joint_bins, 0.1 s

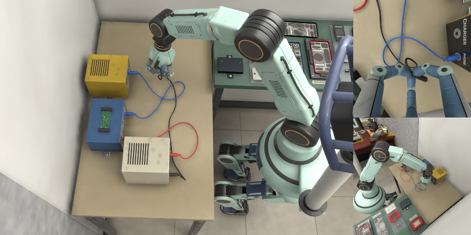R joints 25 22 94 12 55 8, 462 -190 884, 4 9 -100, 77 -63 -2, 3, tips 0 -9 132, 9 5 132, -9 3 132. Torso joints 163. Base. Camera 324 506 1995, 4 -42 -91, -99 -15 3

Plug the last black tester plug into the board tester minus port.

120 125 132 131 125 114 0 128 128 128 127 127 127 129 127 127 128 128 128 128
